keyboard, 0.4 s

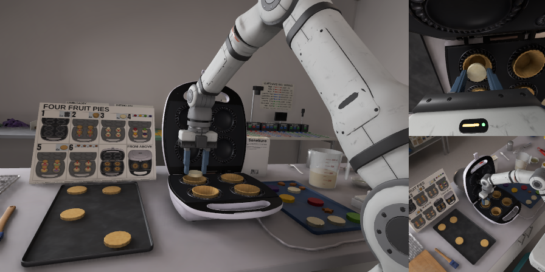R -13 225 786, -1 100 0, 95 1 31, 45. Base. Camera 327, 1 15 99, 100 -7 0

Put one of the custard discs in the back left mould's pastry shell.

> f5 w1 x4
